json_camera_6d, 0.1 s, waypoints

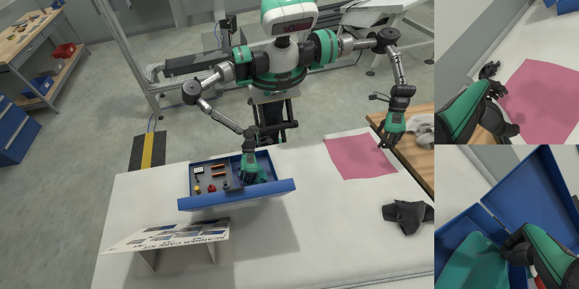R 156 170 948, -5 81 59, 7 59 -81, 0, tips 16 40 125, 21 53 126, 4 49 126, -13 47 122, -27 49 109. L 768 -28 939, 14 61 78, 29 -78 56, 72, tips 15 -3 125, 21 -90 126, 4 -90 125, -12 -91 122, -27 -89 109. Base. Camera 1781, -14 -61 -78
{"right": {"position": [0.156, 0.170, 0.948], "rotation": [0.996, -0.001, 0.090, 0.074, 0.588, -0.805], "gripper": 0.000, "thumb": [0.016, 0.040, 0.125], "index": [0.021, 0.053, 0.126], "middle": [0.004, 0.049, 0.126], "ring": [-0.013, 0.047, 0.122], "little": [-0.027, 0.049, 0.109]}, "left": {"position": [0.768, -0.028, 0.939], "rotation": [-0.947, -0.147, 0.285, 0.289, -0.777, 0.560], "gripper": 0.072, "thumb": [0.015, -0.003, 0.125], "index": [0.021, -0.090, 0.126], "middle": [0.004, -0.090, 0.125], "ring": [-0.012, -0.091, 0.122], "little": [-0.027, -0.089, 0.109]}, "base": [0.000, 0.000, 0.000]}

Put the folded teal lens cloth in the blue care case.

{"right": {"position": [0.153, 0.172, 0.946], "rotation": [0.996, -0.001, 0.090, 0.074, 0.588, -0.806], "gripper": 0.001, "thumb": [0.016, 0.059, 0.119], "index": [0.020, 0.042, 0.122], "middle": [0.005, 0.043, 0.123], "ring": [-0.013, 0.048, 0.122], "little": [-0.027, 0.049, 0.109]}, "left": {"position": [0.768, -0.028, 0.939], "rotation": [-0.947, -0.147, 0.285, 0.289, -0.777, 0.559], "gripper": 0.073, "thumb": [0.015, -0.003, 0.125], "index": [0.021, -0.090, 0.125], "middle": [0.004, -0.091, 0.125], "ring": [-0.012, -0.091, 0.122], "little": [-0.027, -0.092, 0.108]}, "base": [0.000, 0.000, 0.000]}
